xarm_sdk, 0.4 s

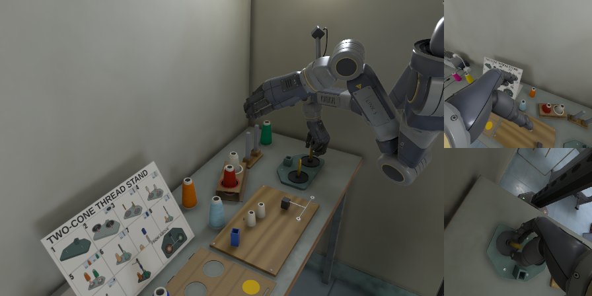R 471 -339 69, 37 -6 -93, -91 16 -37, 24, tips 15 27 124, 23 66 125, 5 66 125, -10 41 58, -22 41 53. L 452 119 452, 44 -41 -80, -73 -69 -4, 96, tips 15 12 123, 21 -106 124, 4 -106 125, -13 -107 122, -28 -104 102. Base. Camera 78 919 865, 47 -71 -53, -84 -54 -2
right.set_servo_cartesian([470.7, -338.6, 69.1, -158.2, 0.0, -100.0])
right.set_gripper_position(213)
right.move_thumb(14.7, 27.0, 124.3)
right.move_index(23.5, 66.3, 125.3)
right.move_middle(5.4, 65.9, 124.7)
right.move_ring(-10.3, 41.4, 58.4)
right.move_little(-22.1, 40.5, 53.4)
left.set_servo_cartesian([451.9, 118.6, 452.3, -177.0, -36.9, -48.5])
left.set_gripper_position(850)
left.move_thumb(15.0, 12.0, 123.1)
left.move_index(21.1, -105.6, 124.2)
left.move_middle(4.0, -106.2, 125.3)
left.move_ring(-12.6, -106.9, 121.5)
left.move_little(-28.2, -104.4, 102.2)
base.move(0.0, 0.0, 0.0)

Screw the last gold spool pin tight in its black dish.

right.set_servo_cartesian([471.0, -338.5, 69.2, -157.7, 0.1, -93.4])
right.set_gripper_position(230)
right.move_thumb(14.8, 25.8, 124.2)
right.move_index(23.4, 68.1, 125.3)
right.move_middle(6.4, 66.9, 125.7)
right.move_ring(-10.3, 38.9, 63.5)
right.move_little(-21.5, 39.9, 58.8)
left.set_servo_cartesian([452.0, 118.6, 452.3, -177.0, -36.9, -48.5])
base.move(0.1, 0.0, 0.0)
